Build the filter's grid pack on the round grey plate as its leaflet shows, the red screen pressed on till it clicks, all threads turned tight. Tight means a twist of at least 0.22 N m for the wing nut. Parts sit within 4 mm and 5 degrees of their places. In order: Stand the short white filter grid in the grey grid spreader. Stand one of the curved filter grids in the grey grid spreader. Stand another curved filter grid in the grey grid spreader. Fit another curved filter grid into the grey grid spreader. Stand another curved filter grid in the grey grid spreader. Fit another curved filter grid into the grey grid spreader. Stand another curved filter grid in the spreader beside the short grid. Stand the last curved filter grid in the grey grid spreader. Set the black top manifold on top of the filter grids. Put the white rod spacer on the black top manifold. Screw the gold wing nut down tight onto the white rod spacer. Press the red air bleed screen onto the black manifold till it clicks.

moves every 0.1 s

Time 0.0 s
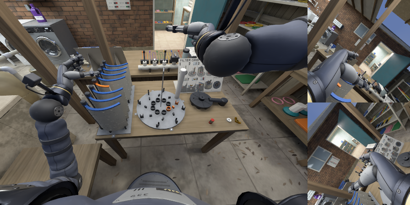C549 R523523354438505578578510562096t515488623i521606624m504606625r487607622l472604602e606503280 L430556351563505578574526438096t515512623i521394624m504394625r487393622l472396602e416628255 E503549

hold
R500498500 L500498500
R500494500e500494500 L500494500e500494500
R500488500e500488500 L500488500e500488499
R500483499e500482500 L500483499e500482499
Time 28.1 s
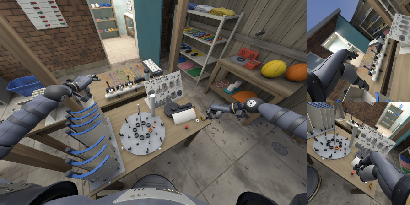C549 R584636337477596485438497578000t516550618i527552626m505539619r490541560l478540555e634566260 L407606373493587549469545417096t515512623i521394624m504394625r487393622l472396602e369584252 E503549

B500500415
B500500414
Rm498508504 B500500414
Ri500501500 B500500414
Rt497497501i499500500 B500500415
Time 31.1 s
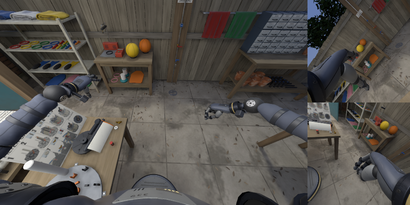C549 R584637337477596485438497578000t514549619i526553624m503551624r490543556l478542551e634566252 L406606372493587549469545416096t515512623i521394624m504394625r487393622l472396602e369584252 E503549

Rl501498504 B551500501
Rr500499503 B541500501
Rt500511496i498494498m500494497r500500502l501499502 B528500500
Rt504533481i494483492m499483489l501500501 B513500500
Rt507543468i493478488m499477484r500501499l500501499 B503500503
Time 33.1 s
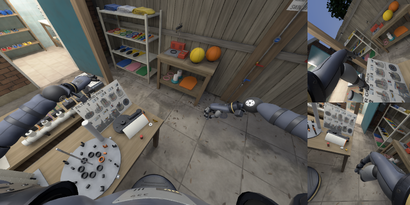C549 R583636338477596485438497578000t511550618i519545622m509554626r490543556l478542551e636567252 L405606372493587550469545417096t515512623i521394624m504394625r487393622l472396602e370583260 E503549

Rt503510493i503497500m493491496r499501498 L500500500 B500500585
R500500500500499500500t503502498i505501502m496494498r500501498l500501498 B500500585
Rt501490503i503509504m503500501r500501498l500501498 B500500584
R499499499500500500500t499485505i502508503m502505503r500501500l500501500 B500500583
Rr500499502l501499503 B500500581
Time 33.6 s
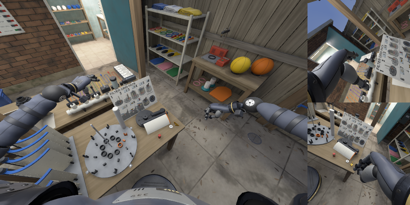C549 R583636338477596485437497578000t515549617i526550626m504552626r490544554l477543549e636567252 L405606372493587550469545417096t515512623i521394624m504394625r487393622l472396602e370583259 E503549

Rr500498504l501498504 B500500578
Rt500501501i499498499m501498498r500498505l501498504 B500500574
R501500500t504527488i495487493m500485490l501498503 B500500571
Rt508544472i493478487m498476483r500500501l501499501 B500500566
Rt509543467i493479487m495475482r500501498l500501499 L501500500 B500500561
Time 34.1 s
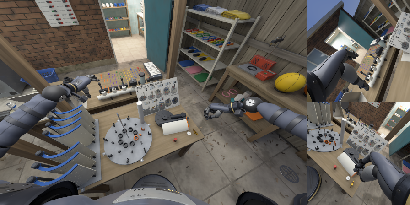C549 R583636338477596485437497578000t514550619i522545622m509553625r490542559l479540554e635567253 L405606372493587550469545417096t515512623i521394624m504394625r487393622l472396602e370583258 E503549

Rt507535473i496486491m493478485l500501498 B500500555
R501500499t507528479i499488493m494480488r500501497l500501498 B500500549
Rt506521485i501492497m495484491l500501498 B500500542
Rt505514490i504495499m495488494r500501498l500501498 L501499500 B500500535
Rt503506495i503500501m494492497r499501498l500501498 B500500527
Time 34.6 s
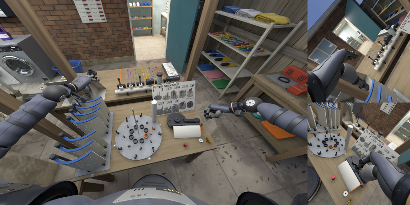C549 R584636338477596485437497578000t512550617i524543622m505555626r490543555l478542550e635567255 L406606373493587550469545417096t515512623i521394624m504394625r487393622l472396602e370583257 E503549

R501500499t501498499i502506503m495496499r499501498l500501498 L501500500 B500500520
Rt501489503i503509504m502500502r500501498 B500500512
Rm502503502r500500501l501499501 L502500501 B500500505
R501500500i501504501m501502501r500499503l501498503
Rt501507498i498496498m500495496r500498505l501498505
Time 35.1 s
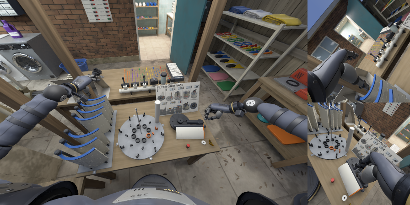C549 R584636338477596485437497578000t514541619i527552626m505554627r490543556l478541551e634567256 L406606373493587550469545417096t515512623i521394624m504394625r487393622l472396602e369584256 E503549

Rt505530485i494485493m499483489
Rt508545469i492476486m498474481l501500501
Ri492481488r500501498l500501498
Rt503532476i494484491m495481487
Rt503524482i497485492m497485491r500501498l500501498
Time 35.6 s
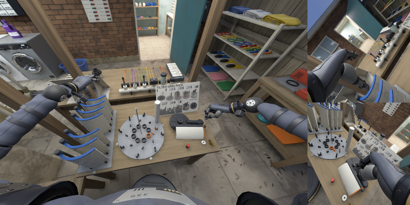C549 R584636338477596485437497578000t515553617i522552625m506549623r490543557l478542551e635567256 L406606373493587550469545417096t515512623i521394624m504394625r487393622l472396602e369584256 E503549

Rt502517488i500487495m497489494r500501498l500501498
Rt501511491i503487496m497493497r500501498
Rt497503496i503490498m496498500r499501498l500501498 L500499500
Rt496495500i498501501m497501502r499501498l500501498 L500496500
Rt498486505i500507502m501507505l500501499 L500493500
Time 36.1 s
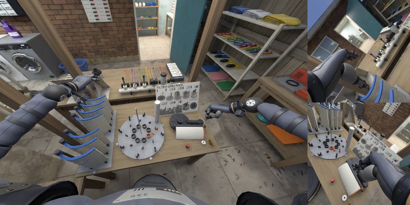C549 R584636338477596485437497578000t515552615i527550626m504547624r489544554l477543549e635567256 L406605373493587550469545417096t515512623i521394624m504394625r487393622l472396602e369584256 E503549

Rr500499501l501499502 L500491500
Rm501505502r500498503l501498504 L500491500
Rt498491503r500498504l501498504
Ri502504501r500499504l501498503
Rl501499502
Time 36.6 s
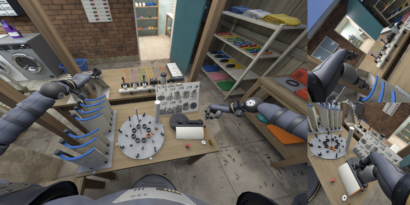C549 R584636338477596485437497578000t515548616i526552626m505549625r490542559l478541553e634567256 L406602373493587550469545417096t515512623i521394624m504394625r487393622l472396602e369582257 E503549

Rt497492503l501499502
Rr500500501
R500504500t498497502i500502500m500501500e500504500 L500503499e500504500
R500511500t503521492i497491496m499489493e500511500 L500510499e500510500
R500518500t507540477i494480489m498478485e500518500 L500518500e500517500
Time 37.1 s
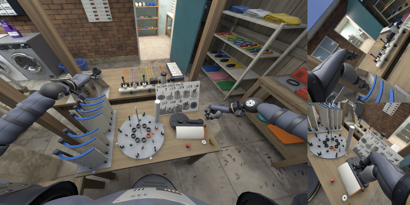C549 R584637338477596485437497578000t514548618i525547625m502548624r490542560l479540555e634566256 L406602373493587550469545417096t515512623i521394624m504394625r487393622l472396602e369581256 E503549

R500523500t509546465i493478485m499475480r500500498l500501499e500521500 L500523501e500522500
R500527500t507534474i496482488m500481486r500501497l500501498e499524501 L500528501e501525500
R500525500t504525481i499484492m498484489e500523501 L500525500e501523499
R500521500t502518486i500489496m498488493r500501497l500501498e500521500 L500521499e500521500
R500520500t501511491i502491498m499490496l500501498e500521500 L500520499e500521500
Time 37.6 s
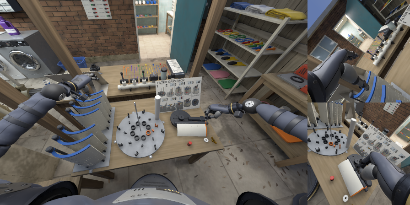C549 R584638338477596485437497578000t518555616i526547624m507547623r490543557l478541552e634566257 L406604373493587550469545417096t515512623i521394624m504394625r487393622l472396602e369582256 E503549

R500520499t498504495i501496499m497495499r500501498l500501498e500521500 L500520500e500521500
R500520499t494498498i500502500m496499501r500501498l500501498e500520500 L500520500e500520500
R500520500t494491501i500505501m497504503r500501498l500501498e500520500 L500520500e500520500
R500520500t497489503i502507502m500506504l500500499e500520500 L500520500e500520500
R500518500r500499502l501499502e500520500 L500518500e500519501
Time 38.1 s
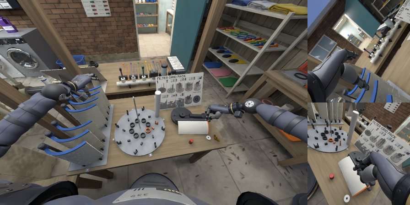C549 R584638338477596485437497578000t515549616i526550626m504547625r490544554l478542549e634566257 L406604373493587550469545417096t515512623i521394624m504394625r487393622l472396602e369582256 E503549

R500514500t496492503r500498504l501498504e501518499 L500514500e499517501
R500507500t496493503r500498504e501511499 Le499510501
Rm500503501r500499503l501499503
hold
Rr500500501
